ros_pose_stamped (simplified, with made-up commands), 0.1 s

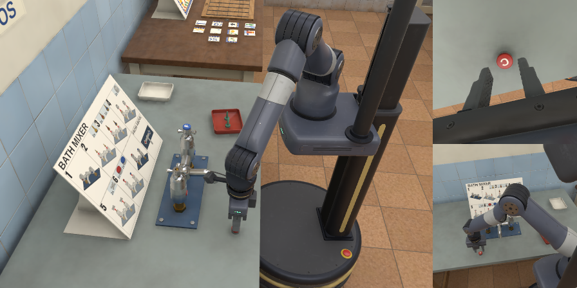R 349 452 868, 1 0 -100, -11 -99 0, 38. Base. Camera 430 1111 1732, -2 -75 -66, -100 1 2
pose: {position: {x: 0.3494, y: 0.4518, z: 0.8683}, orientation: {x: -0.999, y: 0.054, z: -0.003, w: 0.002}}
gripper: {position: 0.0376}
base: {forward: 0.0000, left: 0.0000, turn_left: 0.000}

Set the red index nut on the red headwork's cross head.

pose: {position: {x: 0.3494, y: 0.4513, z: 0.8488}, orientation: {x: -0.999, y: 0.055, z: -0.003, w: 0.002}}
base: {forward: 0.0001, left: 0.0000, turn_left: 0.000}
